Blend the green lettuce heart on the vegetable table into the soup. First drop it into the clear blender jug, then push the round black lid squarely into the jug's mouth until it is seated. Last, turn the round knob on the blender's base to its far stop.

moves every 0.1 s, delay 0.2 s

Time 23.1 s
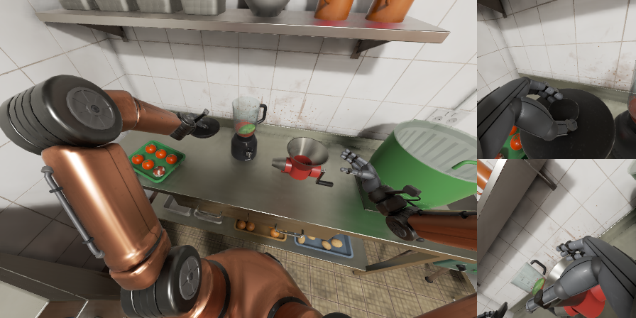C549 R588603336417486554553509584081t513490603i518589604m503590605r489590602e597546253 L460614402546576546561510422041t515484604i520433606m505428605r492464547e441537300

L524474514500501500500
L524480514501501500500t500473492e529498504
L523485513501501500500e517502506
L521488513500501500500e506504508
L525491516
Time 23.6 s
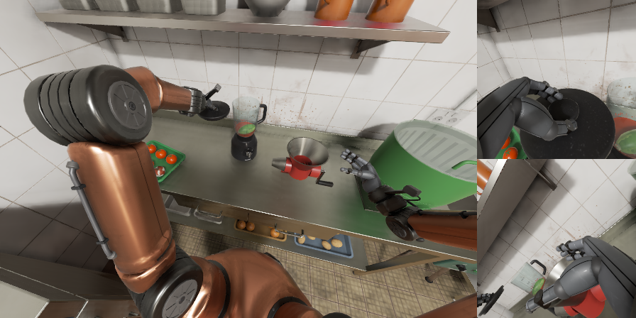C549 R588603336417486554553509584081t513490603i518589604m503590605r489590602e597546253 L473597409547576545559511420041t515484604i520433606m505428605r492464547e456533299

L534495521500501500500
L541498524500502500500
L543501526
L539502524500501500500
L535503522500501499500
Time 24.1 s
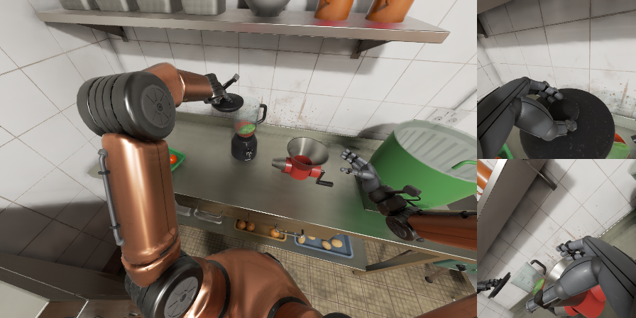C549 R588603336417486554553509584081t513490603i518589604m503590605r489590602e597546253 L489593419548576544557511419041t514484604i520433606m505428605r492464547e461538307

L528504518
L521505513501501500500
L513504507
L506501503
hold
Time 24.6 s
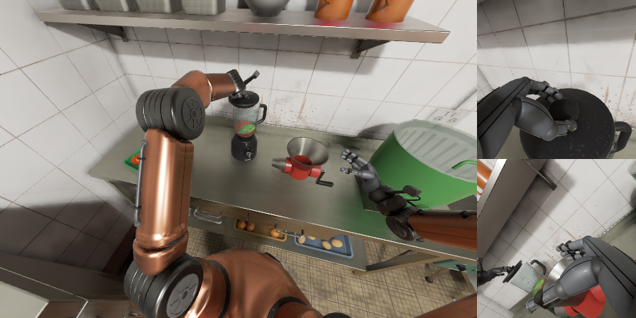C549 R588603336417486554553509584081t513490603i518589604m503590605r489590602e597546253 L506596430549576543556511418041t514484604i520433606m505428605r492464547e470548318

L499499499
hold
L500502498
L501506497502500499500
L502509497
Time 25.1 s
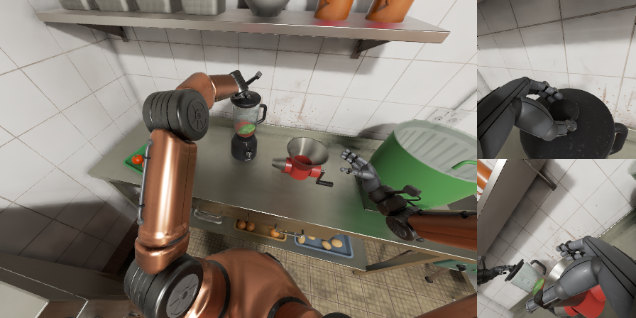C549 R588603336417486554553509584081t513490603i518589604m503590605r489590602e597546253 L508596431549576543556511418041t514484604i520433606m505428605r492464547e471549319

L501510498501500500500
L500509500
L499508500
L500507500
L500508499
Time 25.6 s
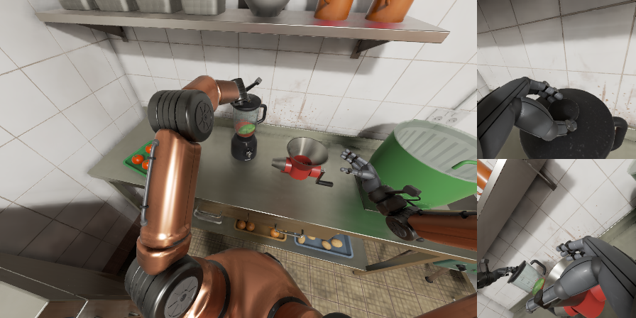C549 R588603336417486554553509584081t513490603i518589604m503590605r489590602e597546253 L508600430549574545556513418041t514484604i520433606m505428605r492464547e474549319

L500510499
L500512500
L500514501
L500516500
L501518500
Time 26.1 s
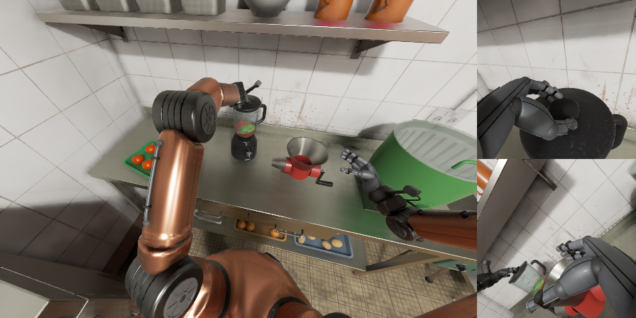C549 R588603336417486554553509584081t513490603i518589604m503590605r489590602e597546253 L508602431550574546556513418041t516484604i521432605m505428605r492464547e475549319

L501520501
L501522501
L501523501
L501524501
L501525502
